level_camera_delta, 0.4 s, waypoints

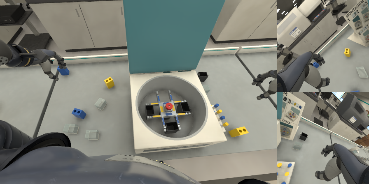R 514 423 272, -1 100 -1, 34 1 94, 59, tips 15 10 125, 24 84 125, 7 84 126, -10 40 66, -21 39 60. L -342 386 341, 0 100 0, -6 0 -100, 50, tips 15 -14 125, 23 -79 126, 6 -79 126, -10 -40 66, -21 -39 60. Base. Camera 665, 0 85 53, 100 0 0

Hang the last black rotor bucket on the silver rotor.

R500529611501491499501t500500500i500500500m499500500l500500500 L500500500500500500501t500500500r500500500l500500500
